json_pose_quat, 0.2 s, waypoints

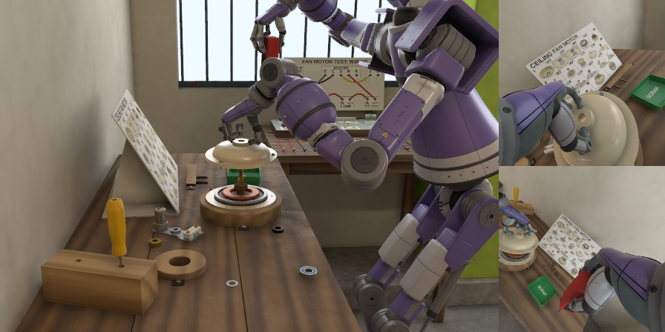R 388 -298 392, 0 0 -100, 97 24 0, 36, tips 17 13 124, 24 63 126, 4 66 124, -10 43 55. L 493 45 179, -6 -14 -99, -93 36 0, 22, tips 17 -21 107, 24 -72 109, 6 -45 63, -11 -43 56. Base. Camera 574 1307 509, -8 -95 -29, -100 8 1
{"right": {"position": [0.388, -0.298, 0.392], "rotation": [0.002, 0.615, 0.789, 0.001], "gripper": 0.036, "thumb": [0.017, 0.013, 0.124], "index": [0.024, 0.063, 0.126], "middle": [0.004, 0.066, 0.124], "ring": [-0.010, 0.043, 0.055]}, "left": {"position": [0.493, 0.045, 0.179], "rotation": [0.064, 0.565, -0.821, 0.043], "gripper": 0.022, "thumb": [0.017, -0.021, 0.107], "index": [0.024, -0.072, 0.109], "middle": [0.006, -0.045, 0.063], "ring": [-0.011, -0.043, 0.056]}, "base": [0.000, 0.000, 0.000]}

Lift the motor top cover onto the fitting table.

{"right": {"position": [0.388, -0.297, 0.394], "gripper": 0.021, "thumb": [0.019, 0.056, 0.110], "index": [0.020, 0.041, 0.117], "middle": [0.005, 0.047, 0.114]}, "left": {"position": [0.493, 0.046, 0.181], "gripper": 0.007, "thumb": [0.021, -0.045, 0.097], "index": [0.021, -0.047, 0.095]}}
